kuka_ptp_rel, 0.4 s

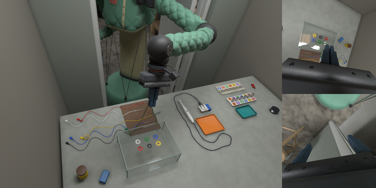R joints -34 3 -11 143 1 -100 1, 307 -158 674, 13 10 -99, -18 98 8, 110. L joints 85 56 -68 77 68 -85 -115, 959 575 1150, 42 12 -90, 68 -70 22, 2. Torso joints 672. Camera 1409 684 1678, -65 -23 -72, -39 92 6

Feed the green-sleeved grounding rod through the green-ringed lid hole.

L: PTP_REL {A1 0.00, A2 -0.11, A3 0.01, A4 -0.29, A5 -0.03, A6 0.06, A7 -0.18}
L: GRIP(5.8)
